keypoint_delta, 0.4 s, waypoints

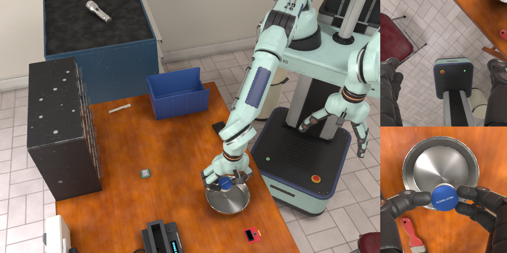R 122 1012 636, -4 100 3, -98 -3 -20, 39, tips 0 -31 158, 15 30 159, -15 31 160. L 441 830 690, 0 100 0, -88 0 48, 152, tips 0 92 177, 15 -91 178, -15 -91 178. Camera 1084, 0 75 66, 100 0 0

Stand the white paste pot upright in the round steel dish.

R509528497459499519489493525t500503499i500498500m500498500 L501500499
